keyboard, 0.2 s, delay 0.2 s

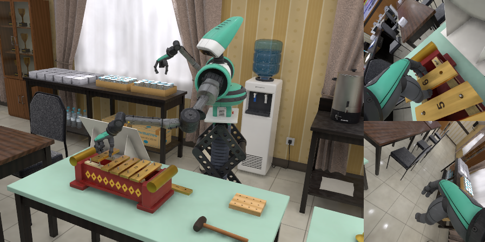R -132 403 2396, -1 100 0, -93 -1 38, 54, tips 15 12 125, 24 81 125, 7 81 126, -10 40 66, -21 39 59. L -359 681 1553, 1 100 -4, 90 -2 -44, 38, tips 15 -20 124, 24 -73 125, 6 -73 125, -11 -43 55, -22 -42 51. Base. Camera 867, 1 30 95, 100 -4 0

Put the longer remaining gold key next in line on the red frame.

R> x1 L> f2 x15
